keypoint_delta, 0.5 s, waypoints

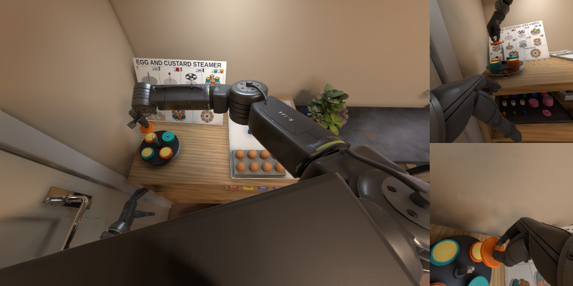R -290 477 361, 2 100 -1, -86 2 51, 3, tips 13 27 104, 14 48 106, 6 38 53, -8 35 47, -18 35 42. L -263 623 84, 48 78 41, 33 27 -90, 81, tips 13 10 103, 18 -89 104, 3 -90 105, -11 -90 102, -24 -88 86. Base. Head -15 60. Camera 631, 0 87 50, 100 0 0

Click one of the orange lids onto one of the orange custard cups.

R486529501493499505501499500t503511497i502488496m500500500r499501500l500500500 L501500500 B500500500
